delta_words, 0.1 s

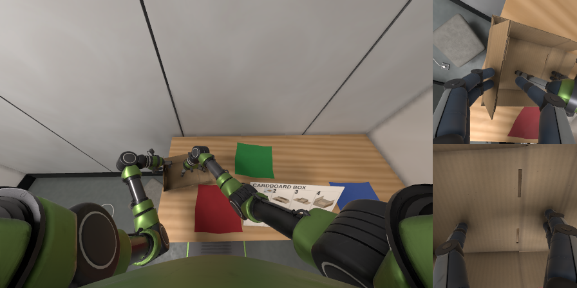R -151 891 381, 0 100 0, 96 -1 27, 126, tips 0 -75 146, 12 74 147, -12 74 147. L -300 778 358, 13 97 18, 93 -19 32, 35, tips 0 27 146, 12 -25 146, -12 -26 147. Base. Camera 907, 0 83 56, 100 0 0

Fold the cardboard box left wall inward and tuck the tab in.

R right 3 down 14 near 4 tipnear 1 tipright 1 close 9t500505502i500494502m500494502 L left 2 down 1 away 1 tipaway 0 open 8t500508500i500491500m500495499 B500500500
